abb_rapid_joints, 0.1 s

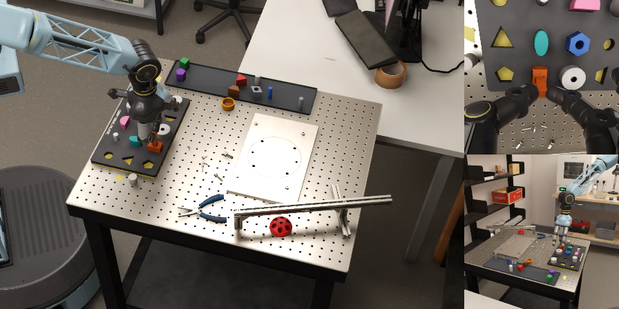R joints 91 48 65 124 -55 47 -48, 479 -320 968, 6 8 -99, 55 83 10, 7, tips 0 -16 175, 30 94 176, 0 15 177, -30 98 176. Torso joints 557. Base. Camera 283 -1594 2383, 20 61 -76, 95 -30 1
MoveAbsJ [91.2,48.1,65.3,123.6,-55.0,47.0,-47.7], vmax, fine, tool0;
g_MoveTo 7.1;
Set_thumb [0.0,-15.5,175.4];
Set_index [30.3,94.0,176.0];
Set_middle [0.0,14.9,177.4];
Set_ring [-30.3,97.8,175.5];
Set_torso [557.3];
Set_base [0.0,0.0,0.0];

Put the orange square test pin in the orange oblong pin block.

MoveAbsJ [90.7,48.5,64.4,123.7,-55.9,46.2,-47.2], vmax, fine, tool0;
g_MoveTo 0.0;
Set_thumb [0.0,-8.8,172.6];
Set_index [30.3,94.1,175.9];
Set_middle [0.0,4.0,173.4];
Set_ring [-30.3,98.2,175.3];
Set_base [0.0,-0.1,0.0];
